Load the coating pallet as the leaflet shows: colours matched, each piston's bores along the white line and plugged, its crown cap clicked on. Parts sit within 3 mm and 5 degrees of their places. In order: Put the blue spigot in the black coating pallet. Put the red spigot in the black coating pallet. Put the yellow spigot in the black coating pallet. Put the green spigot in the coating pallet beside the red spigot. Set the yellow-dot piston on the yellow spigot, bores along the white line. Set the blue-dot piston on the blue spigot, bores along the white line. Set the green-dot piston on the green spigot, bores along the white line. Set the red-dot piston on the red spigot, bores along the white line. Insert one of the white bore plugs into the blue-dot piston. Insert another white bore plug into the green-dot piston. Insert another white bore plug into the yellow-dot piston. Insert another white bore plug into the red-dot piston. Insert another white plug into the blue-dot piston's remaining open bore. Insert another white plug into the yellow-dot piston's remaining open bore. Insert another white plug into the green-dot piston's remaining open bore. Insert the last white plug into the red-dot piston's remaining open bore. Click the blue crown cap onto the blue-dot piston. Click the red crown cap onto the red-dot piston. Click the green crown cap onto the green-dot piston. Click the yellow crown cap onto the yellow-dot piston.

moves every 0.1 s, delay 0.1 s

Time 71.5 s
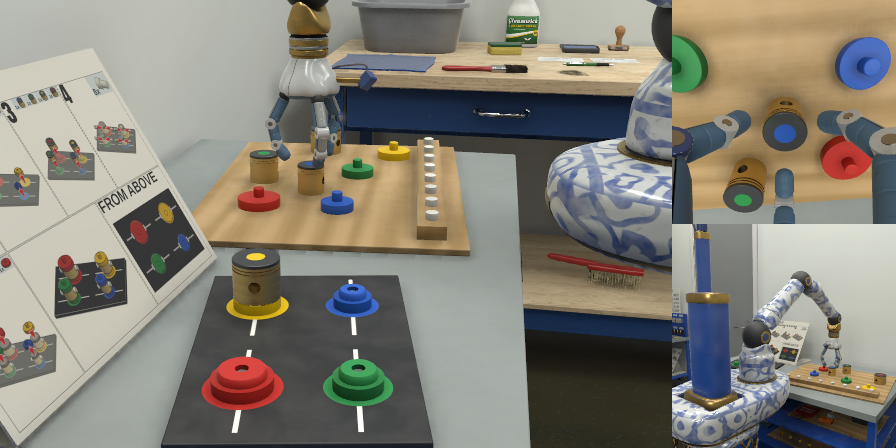C521 R488586554500600499434499425063t500461646i534520647m466520647e552479531

R501505499t500503499i496497499m504497499
R500505500t500499500i502501500m499501500
R500505500
R500505500
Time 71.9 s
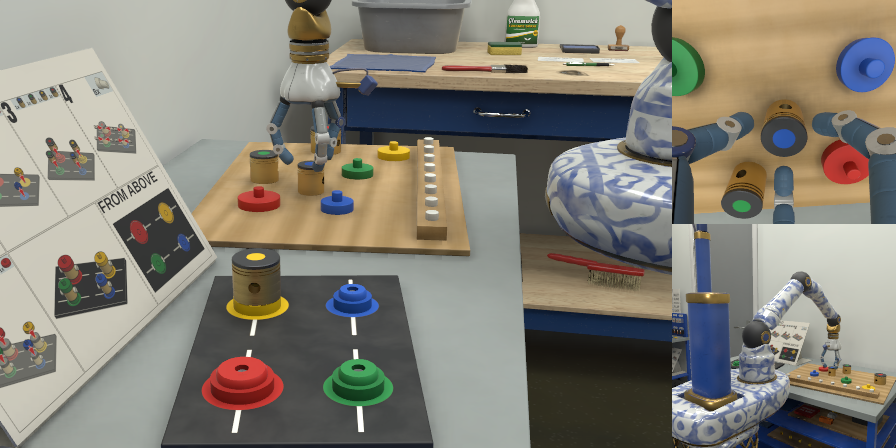C521 R488588554500600500434500425056t500463646i531518646m469518646e551479530

R500505500
R500506500
R500506500
R500505500
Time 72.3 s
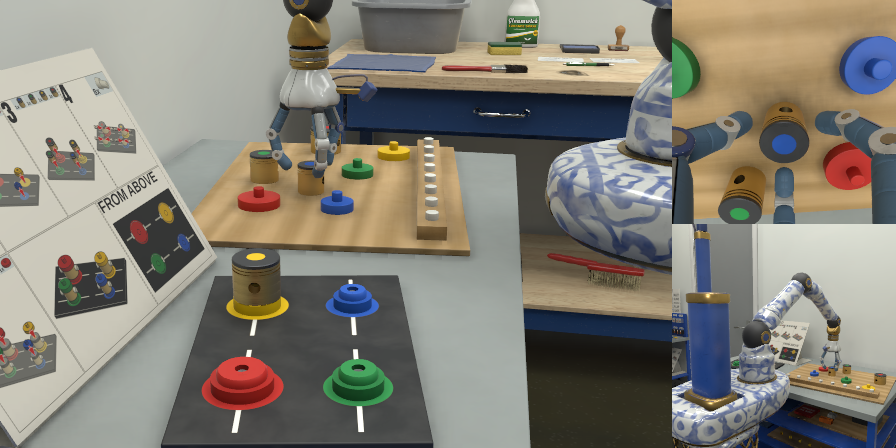C521 R488590554500600500434500425060t500462646i533519646m467519646e550480531

R500503500
hold
hold
hold
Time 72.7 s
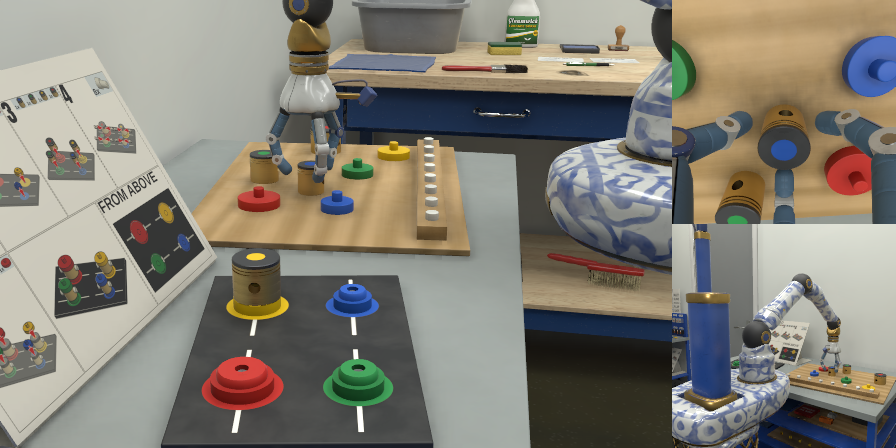C521 R488592554500600500434500425060t500462646i533519646m467519646e550481531

Rt500505500i496498500m504498500
hold
Rt500505500i496498500m503498500
Rt500504500i496498500m503498500
Rt500504500i496498500m503498500
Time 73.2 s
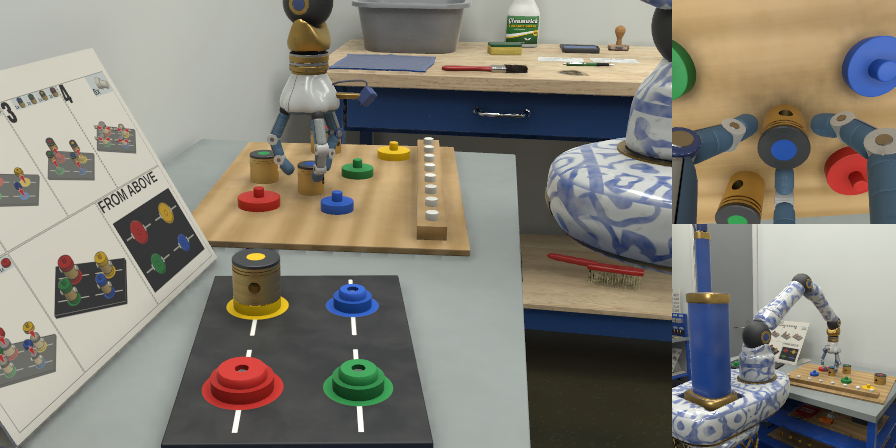C521 R488592554500600500434500425051t500467646i529517646m471517646e550481531

Rt500504500i496498500m503498500
Rt500504500i496498500m503498500
Rt500504500i496498500m503498500
Rt500499500i496498500m503498500
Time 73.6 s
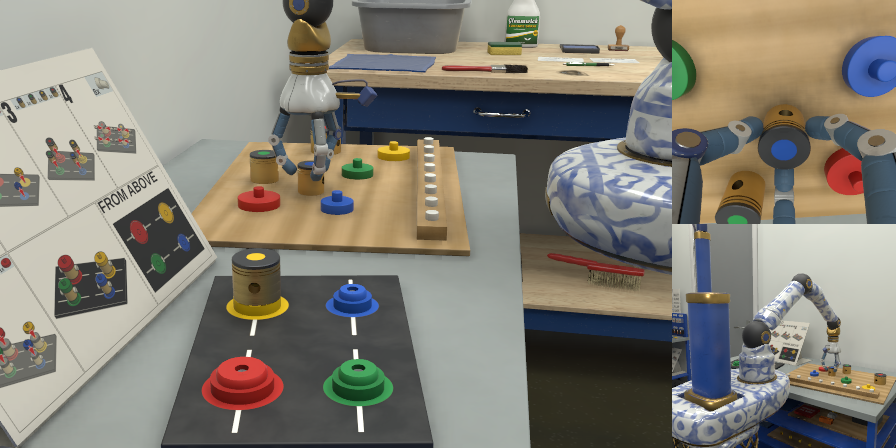C521 R488592554500600500434500425041t500472646i525515646m475515646e550481531

Rt500499500i501500500m503498500
Rm501500500
Rt500506498i494496497m505497498
Rt500511497i487492495m511494496
Rt500514495i482490493m516491493
hold
Rt500508497i489493496m510494496
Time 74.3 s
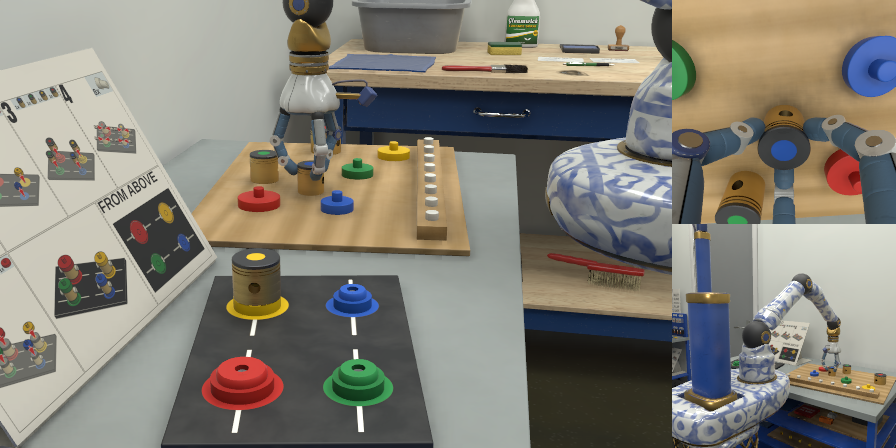C521 R488592554500600500434500425037t500474646i523513646m477513646e550481531

hold
hold
R501489499500498500500t500509497
R501479497500495500500
R502474489500488500500i488493495m511494496
